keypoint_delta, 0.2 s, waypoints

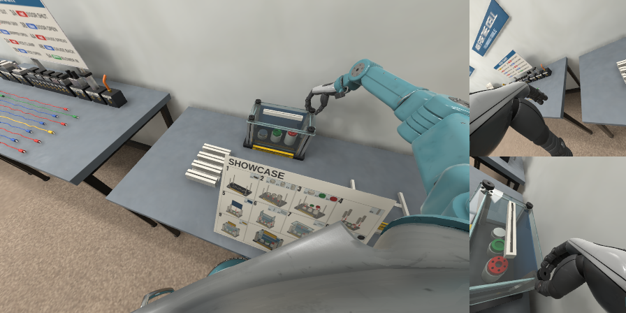R 353 426 603, 0 100 0, -50 0 87, 26, tips 15 26 124, 24 67 126, 7 67 126. L -479 178 142, 0 100 0, 34 0 -94, 96, tips 15 12 123, 21 -106 124, 4 -106 125. Base. Head -20 52. Camera 1390, 0 79 62, 100 0 0

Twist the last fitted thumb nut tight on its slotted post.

R500500500498501504503501496t500504500i500499500m500499500 L501500500499500500499500500 B500500500
